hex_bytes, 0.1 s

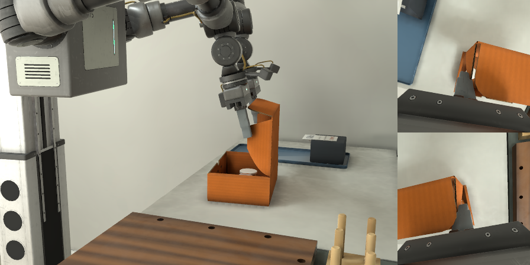R 121 225 1092, 25 97 -6, -25 0 -97, 0. L 174 226 1308, 25 97 -6, -25 0 -97, 0. Base. Camera 410, 0 20 98, 100 0 0

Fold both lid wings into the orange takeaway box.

8138947FB800800800FF281576A7FD800800800FF9800800800
